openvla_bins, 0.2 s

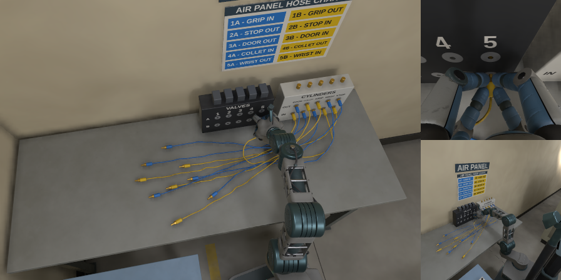R 215 -74 1333, -12 -33 94, 77 56 30, 14, tips 0 -16 157, 16 0 158, 0 17 158, -17 0 158. Base. Camera 1226, 1 -45 -89

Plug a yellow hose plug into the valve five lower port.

128 126 129 128 128 128 0 128 128 128 128 128 128 128 127 127 128 128 128 128 128 128
